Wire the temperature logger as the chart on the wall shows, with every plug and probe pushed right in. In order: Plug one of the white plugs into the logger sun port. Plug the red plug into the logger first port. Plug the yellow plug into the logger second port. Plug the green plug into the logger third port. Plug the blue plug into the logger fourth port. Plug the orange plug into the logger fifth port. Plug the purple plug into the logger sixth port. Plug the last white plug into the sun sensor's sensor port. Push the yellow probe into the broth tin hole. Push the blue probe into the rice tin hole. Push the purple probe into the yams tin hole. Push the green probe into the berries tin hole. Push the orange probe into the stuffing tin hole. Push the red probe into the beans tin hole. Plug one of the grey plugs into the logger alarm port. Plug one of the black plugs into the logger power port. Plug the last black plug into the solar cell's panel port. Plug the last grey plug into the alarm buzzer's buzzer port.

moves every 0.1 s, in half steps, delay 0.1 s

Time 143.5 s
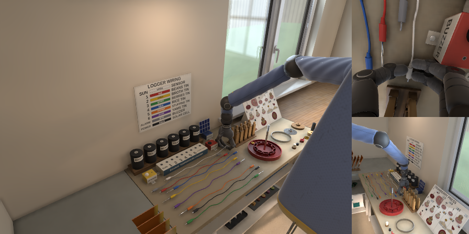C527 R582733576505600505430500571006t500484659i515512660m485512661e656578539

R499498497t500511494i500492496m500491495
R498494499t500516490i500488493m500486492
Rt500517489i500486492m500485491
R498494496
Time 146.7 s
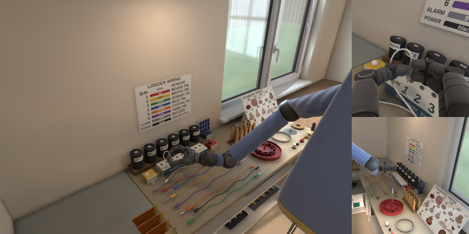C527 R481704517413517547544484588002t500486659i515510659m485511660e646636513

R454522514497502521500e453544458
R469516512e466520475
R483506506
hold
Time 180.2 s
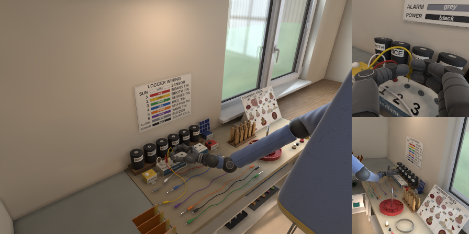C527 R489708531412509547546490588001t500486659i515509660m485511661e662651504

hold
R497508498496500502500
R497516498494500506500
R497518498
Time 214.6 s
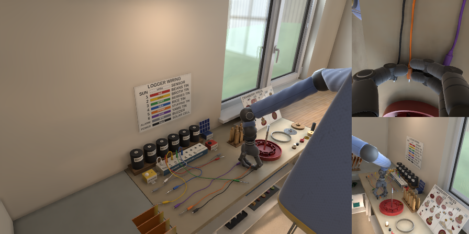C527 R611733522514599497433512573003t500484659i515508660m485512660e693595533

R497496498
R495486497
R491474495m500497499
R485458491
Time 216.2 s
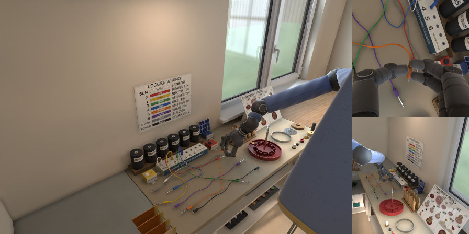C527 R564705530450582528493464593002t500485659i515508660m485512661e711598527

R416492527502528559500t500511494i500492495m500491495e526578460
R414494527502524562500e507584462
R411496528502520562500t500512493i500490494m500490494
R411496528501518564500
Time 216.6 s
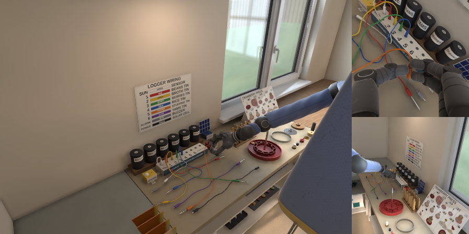C527 R544703536427556539524469592002t500485659i515508661m485512661e711614521

R413500529499516564500e453606458
R413506532498514562500t500513492i500489493m500488494e432606457
R412514534495510558500e418606453
R424522529492508551500e418594453
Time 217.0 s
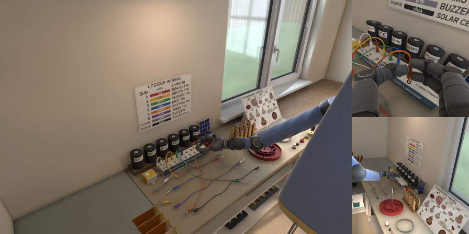C527 R524703544414524545543488590002t500485659i515508661m485512661e697635513

R441524525491506541500t500514491i500488493m500487493e425578457
R455520520494504525500e441554469
R468518514t500515490i500487492e456530483
R483508509501502503500t500516490m500486492e474512493
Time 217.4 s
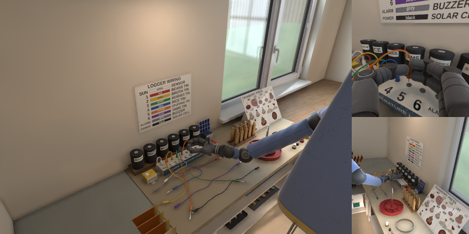C527 R513707549412509546546502589002t500485659i515508661m485512661e685646507

hold
hold
R499498497t500517489i500485491m500485492
hold
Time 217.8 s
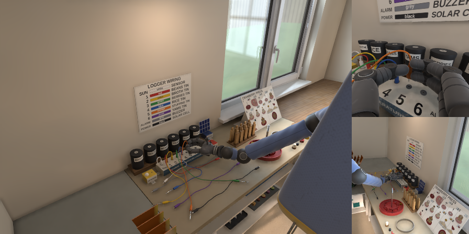C527 R513707549412508546547502589002t500485659i515508661m485512661e684646506

Rt500518488i500485490m500484491
hold
Rt500520487i500484490m500483490
R499506497504500500500
R499516497507500500500
R498518499507500500500
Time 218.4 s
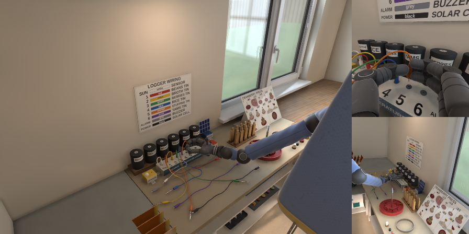C527 R512709549412507546546500589002t500485660i515508661m485512661e683647505

R496516500
R494514499
R496510500
R497508501500502500500
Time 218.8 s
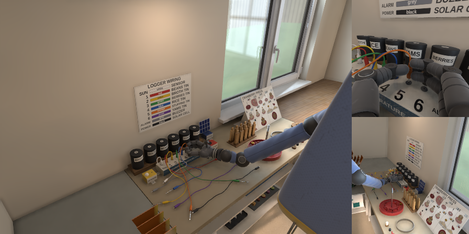C527 R512713550412506546546498589002t500485660i515508662m485512661e681650504

R498506499
R501508498
R501510498502500501500
R502514497e490506497
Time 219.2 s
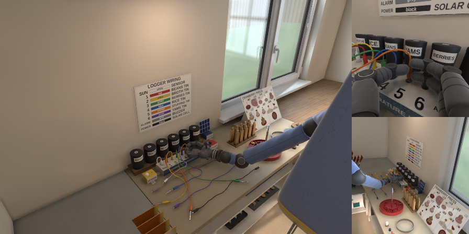C527 R511714550412506547547498588001t500485660i515508662m485512661e680651503

R502516497502500501500
R502514497
R504514498500500500500
R505516496
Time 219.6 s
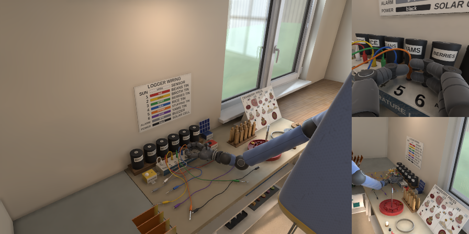C527 R512716550412504547547498588001t500485660i515508662m485512661e678652502

hold
R503510495t500521486i500483489m500482490
R501510494499500497500
R500510496499500495500
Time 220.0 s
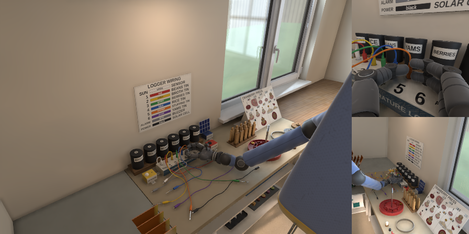C527 R512717550412504547547499588001t500485660i515508662m485512661e678652502

hold
R499512497498500496500
hold
hold
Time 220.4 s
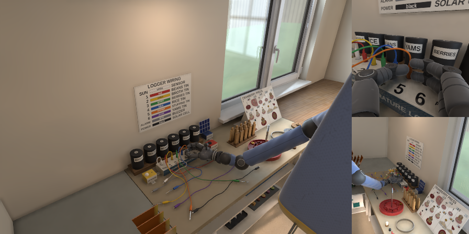C527 R511717550412507547547499588001t500486660i515508662m485512662e679651503

R499504497m500482489
R499500497500500500500t500515489i500489491m500487492
R499498497t500503495i500502496m500499496
R502498497t500493499i500513498m500509498
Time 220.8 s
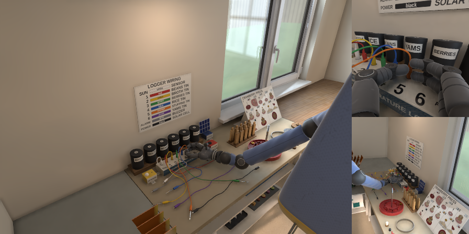C527 R511717550412507547547499588001t500485660i515508662m485512661e679651503

R511496490t500491500i500514499m500510499
R521494485t500490501i500513500m500511500e518496501
R534492478t500495500i500505501m500508501e529494501
R544490473502500497500t500499499m500502500e543490502
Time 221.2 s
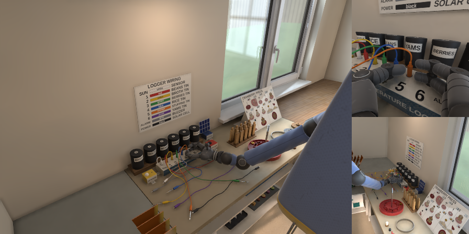C527 R514716548412507547547499588022t500477659i515521660m485522660e684650503

R550488460512498484500e553472516
R546480451524494468500m500498500e554452530
R530474443538490453500e541438541
R511470435548484443500e521432547
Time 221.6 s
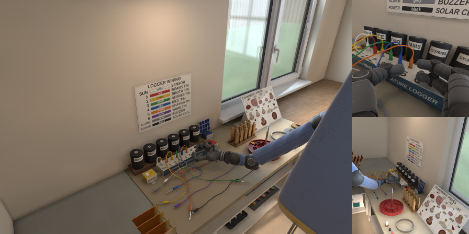C527 R525714539413516547543480588023t500477658i515522660m485522660e694641508

R493470430554478437500e498432550
R482468433560472436500e480430553
R473468432561466434500e461426556
R469470432560462436500e448424555
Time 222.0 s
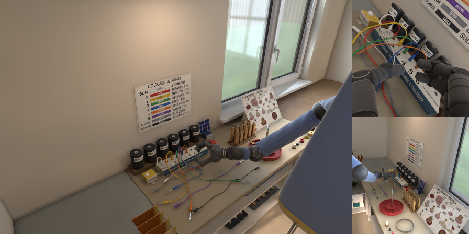C527 R524708525417536543508432573022t500477658i515522660m485522660e690628519

R466472433557456436500e436422552
R467478431555452435500e425418551
R466482428553448439500e413414548
R465486430550446439500e401416541
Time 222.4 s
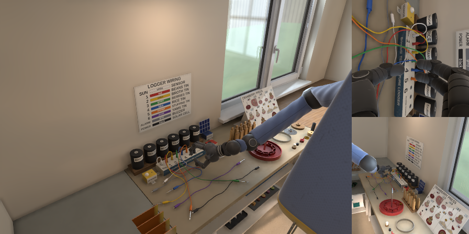C527 R518704511425555537454417532022t500477658i515522660m485522660e675611529

R467490431549442441500e390418532
R465492430547438442500e376420524
R466496428543434444500e366422513
R465496430540430445500e356420502
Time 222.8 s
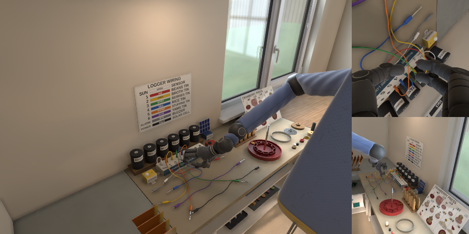C527 R512703496436571530423441475022t500477658i515522660m485522660e649595534

R467496431536428447500e352418490
R468496429533426450500e350418478
R468498429530422450500e354416471
R467500431528420454500e357420458
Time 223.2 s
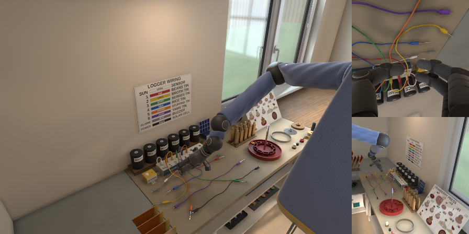C527 R506704481450584520438482424022t500477658i515522660m485522660e619578530

R465498430523418458500e368428451
R466502428519416460500e377436445
R468508432515414463500
R467516434512412465500
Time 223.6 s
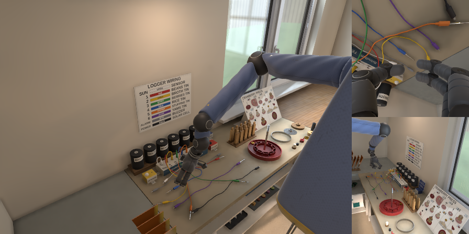C527 R500705467467594510494508401022t500477658i515522660m485522660e593565519

R470526438507416469500e401478431
R472534441500422472500e414494434
R476542451496436476500e437534446
R478546459493452480500e459560459
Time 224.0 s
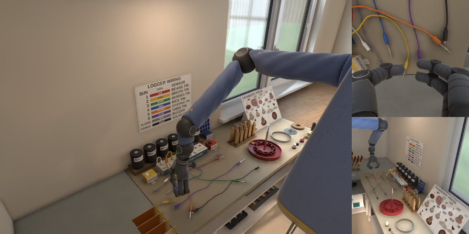C527 R494712454487599499554506416022t500477658i515522660m485522660e575565506

R486538468496474488500e480564474
R491528476e497560486
R497512489e503538495
R500504493e504514500
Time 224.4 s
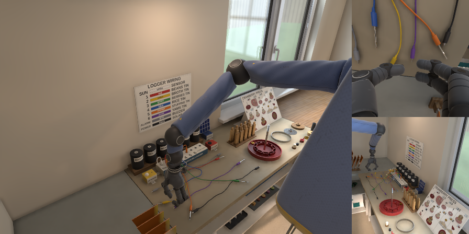C527 R491720448495600494567499426022t500477658i515522660m485522660e573576502

hold
hold
R512512507
R521528515
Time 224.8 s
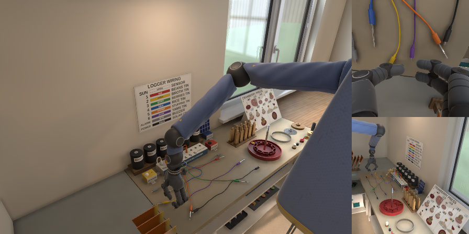C527 R491720448494600495567500426022t500477658i515522660m485522660e573576503

R526534518499496502500
R524532514501490503500
R519532511502492501500
R511532504
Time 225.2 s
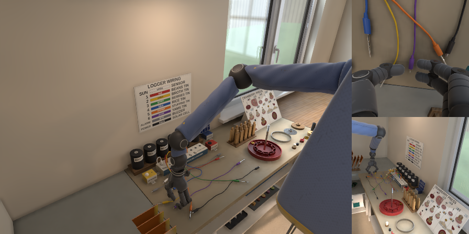C527 R497728452494600495570500429022t500477658i515522660m485522660e577580505

R504526500
R501518498t500504500i500495499m500496500
R499508497m500495500
Rt500504500
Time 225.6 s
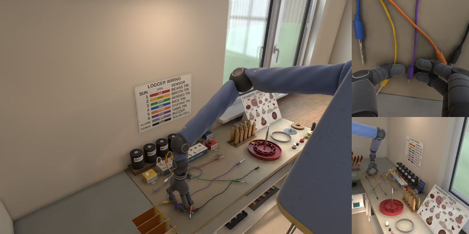C527 R498733452494600495571500429019t500478658i515519659m485520660e577584504

Rt500503500i500496501m500495500
Rt500503500m500495500
Rt500503500i500497501
Rt500504500i500496501m500495500
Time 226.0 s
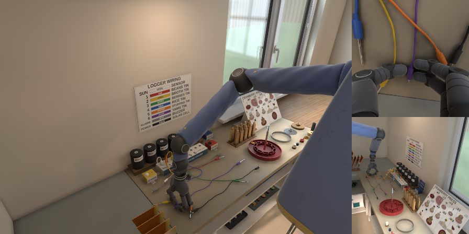C527 R498733452494600495571500429009t500482658i515515659m485514660e577584504

Rt500504500m500495500
Rt500499500i500496501m500501500
Ri500496501m500501500
Ri500496501
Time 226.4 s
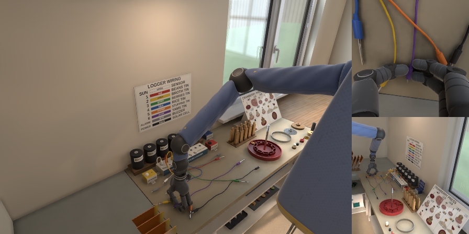C527 R498733452494600495571500429006t500484659i515512660m485513660e577584504

Ri500496501
Ri500496501
Ri500496501
R500498500i500495501
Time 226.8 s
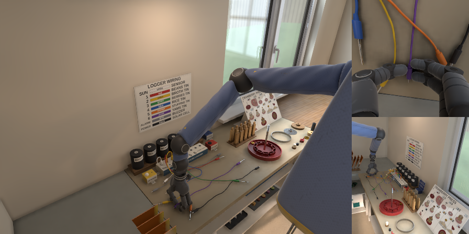C527 R498733452494600495570500429006t500482659i515508660m485513660e577583504

R500496500t500502499i500499500m500499499
Rt500505499i500499499m500497499
Rt500505498i500499498m500496498
hold
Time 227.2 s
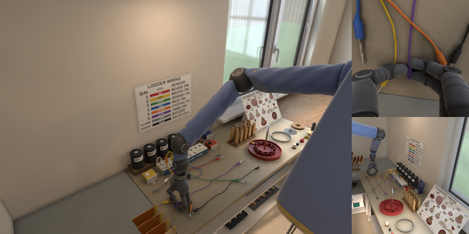C527 R497733452494600495570500429004t500483659i515508660m485513660e577583504

hold
Rm500497499
hold
hold
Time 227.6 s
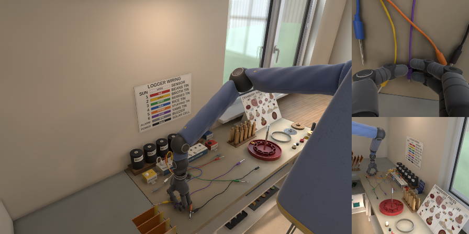C527 R498733452494600495571500429004t500484658i515508660m485512660e577583504

hold
R500498500
hold
R500496500
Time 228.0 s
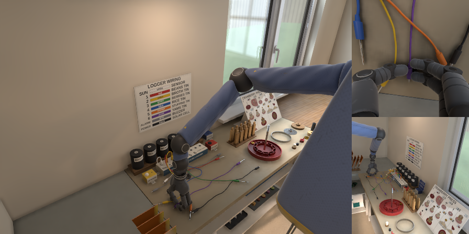C527 R498733453494600495571500429003t500484658i515508660m485512660e577583504

R502488501
R506476506
R510460511
R513446517501504503500t500505498i500496498m500497498e521456527
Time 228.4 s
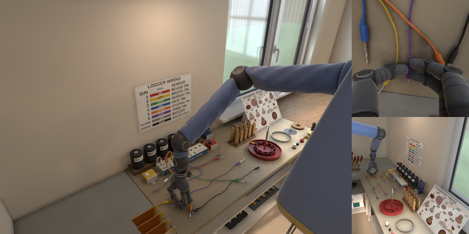C527 R499728454494600495570501429003t500484658i515508660m485512660e579580507

R516436524502518508500m500496498e537456539
R522434530505538515500i500495498
R525438536505558519500t500506497i500495497m500495498
R525446543500572523500t500507497i500494497
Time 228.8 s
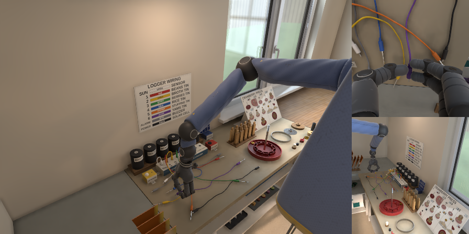C527 R503714461483599501549509413003t500484659i515508660m485512660e591572517

R527458551495582527500t500507496m500494497e600518555
R528470559491588530500e605528551
R527480563486588531500t500508495i500493496m500493496
R527488568482588534500
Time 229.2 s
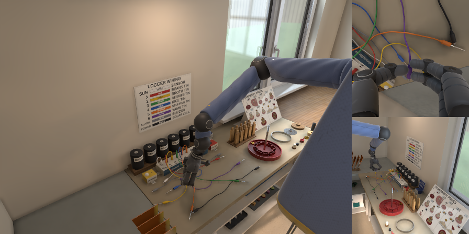C527 R508707474466593511485507401003t500485659i515508660m485512660e613578528

R529492569477586538500e635566535
R529496569475584541500t500510495i500492496m500492496e641570526
R528496570471582544500e647576516
R528496570468580546500t500511494i500491495m500491495e650578506
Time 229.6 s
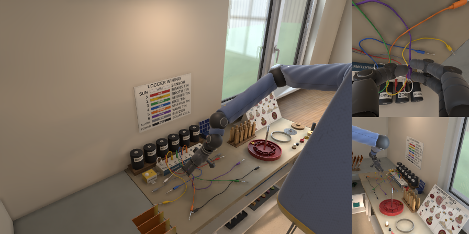C527 R514705489450584521432477431002t500485659i515508661m485512660e641592533

R528496570464576548500e652576496
R529496569460572551500e649574485
R528496570458570554500t500512493i500489494m500489495e643572476
R528496570457566556500e629570468
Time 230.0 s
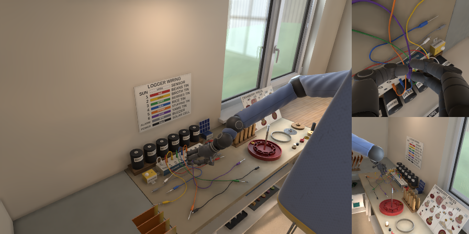C527 R519704505437572529423437487002t500485659i515508661m485512660e671607531

R529496571453562558500t500513492m500488494e619566462
R528494570451558559500t500514492i500488493e607566455
R528496570447556561500e594566452
R528496570446552563500t500515491i500487492m500487493e581562451
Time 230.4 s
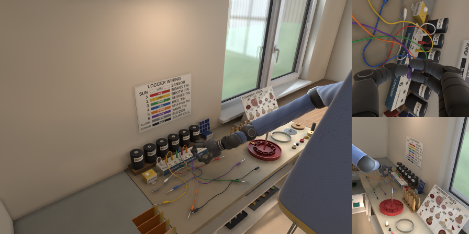C527 R525703520425556536461419544002t500485659i515507661m485512661e692620523

R529496571445546565500e570558449
R528496570442542565500t500516490i500486491m500486492e559554449
R525500571439538566500e546554451
R521502571439534566500e531556453
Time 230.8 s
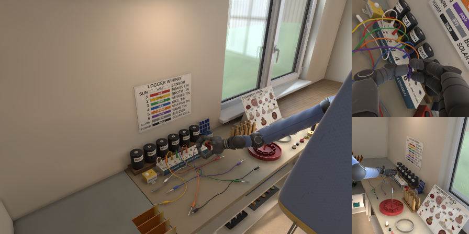C527 R530702536417537541516444581002t500485659i515507661m485512661e705631513

R509506571443528564500t500517489i500485491m500485492e509560454
R492512568450522561500e485564456
R471520555460514555500t500518488i500484490m500484491e458570458
R457526540473510545500e439570461
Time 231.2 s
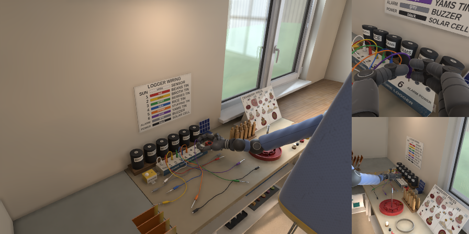C527 R528703551412516545544492589002t500485660i515507661m485512661e703643505

R459522525486506527500t500519487m500483490
R468514514
R484506504t500520487i500483489
hold
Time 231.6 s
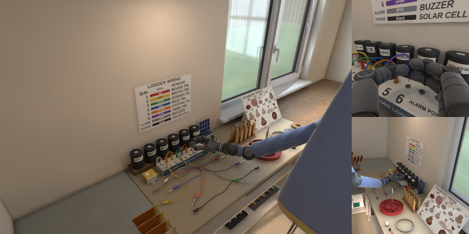C527 R522707556412509546547503588002t500485660i515507661m485512661e695650501

R499500497
hold
R498500496
R494510494504500498500
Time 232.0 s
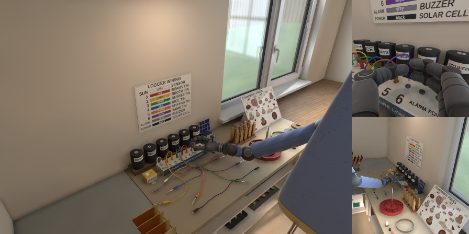C527 R521707556412509546547503588002t500485660i515507662m485512661e694650501

R490518494509500496500
R490520497
R493518500504500498500
R496512500
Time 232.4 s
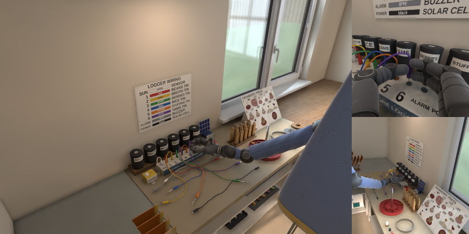C527 R520712555412508547547498588002t500485660i515507662m485512661e691652500

R496510500e487502502
R498508499
R498506499501500503500
R499508497
